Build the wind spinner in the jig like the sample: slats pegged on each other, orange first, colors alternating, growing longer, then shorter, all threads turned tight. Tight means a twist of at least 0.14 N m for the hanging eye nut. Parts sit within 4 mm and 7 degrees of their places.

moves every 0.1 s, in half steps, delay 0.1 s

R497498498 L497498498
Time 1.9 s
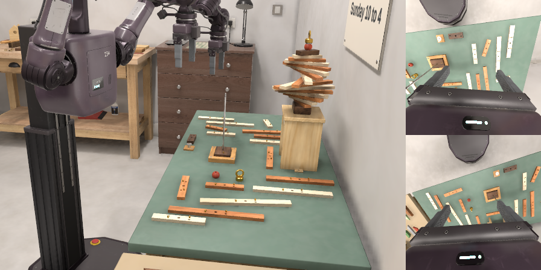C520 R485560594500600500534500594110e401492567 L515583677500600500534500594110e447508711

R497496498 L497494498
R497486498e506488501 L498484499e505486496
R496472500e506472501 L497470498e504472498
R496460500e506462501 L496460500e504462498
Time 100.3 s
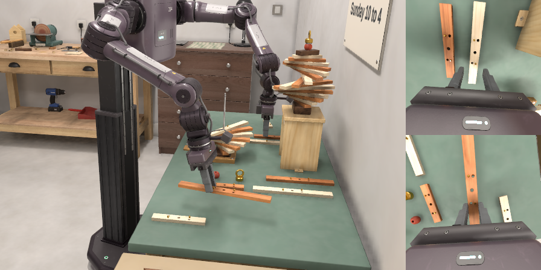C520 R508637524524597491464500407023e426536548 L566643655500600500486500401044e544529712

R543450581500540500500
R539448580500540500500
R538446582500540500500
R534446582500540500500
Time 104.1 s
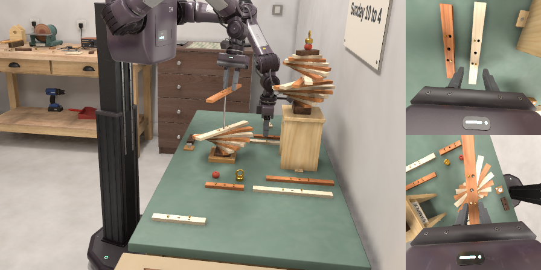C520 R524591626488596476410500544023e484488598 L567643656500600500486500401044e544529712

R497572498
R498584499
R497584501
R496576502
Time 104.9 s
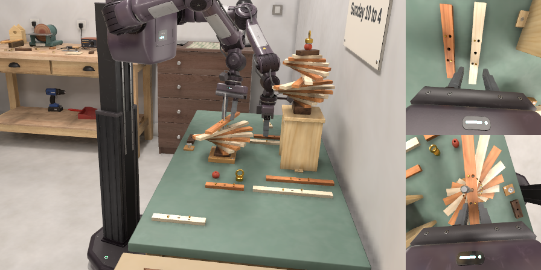C520 R524620626488596476410500544023e493506600 L567643656500600500486500401044e544529712

R498510499
R496508500500502500521
R496506500
R497504501
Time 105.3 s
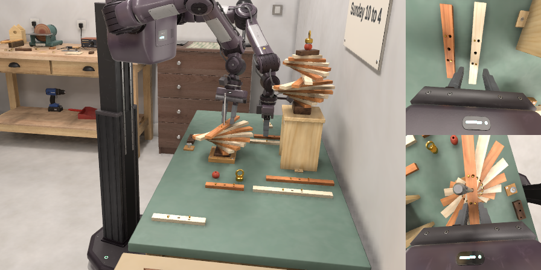C520 R524623626488596476410500544023e494508600 L567643656500600500486500401044e544529712

R497502501
hold
hold
hold
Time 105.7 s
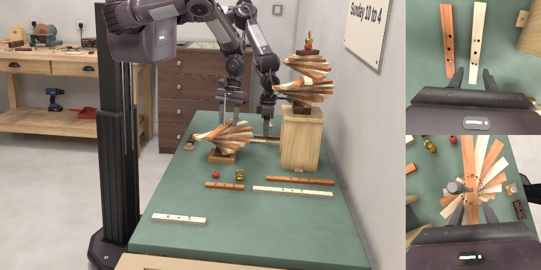C520 R524624626488596476410500544044e494508600 L567643656500600500486500401044e544529712

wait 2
R500478496503502499500
R506458490503508499500
R520448473505526496500
R536448454508544493500
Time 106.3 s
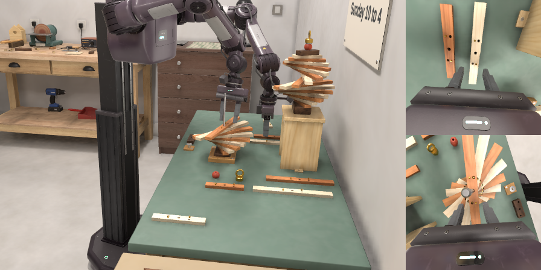C520 R526618624488597478413500549044e491504596 L567643656500600500486500401044e544529712

R545460431512554491500
R548476417514556487500
R543492405514554483500e462512434
R537502401512548479500e458524432
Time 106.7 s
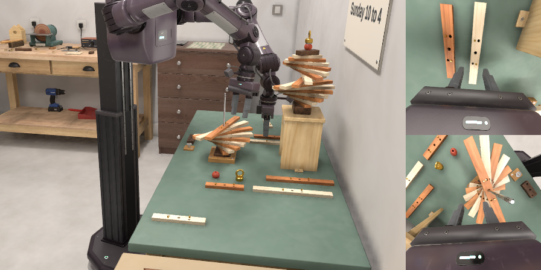C520 R537610609490599493439499580044e484505581 L567643656500600500486500401044e544529712

R531514402509542480500e459540435
R528524403507538481500e467544449
R530534404507536481500
R529540406504534481500
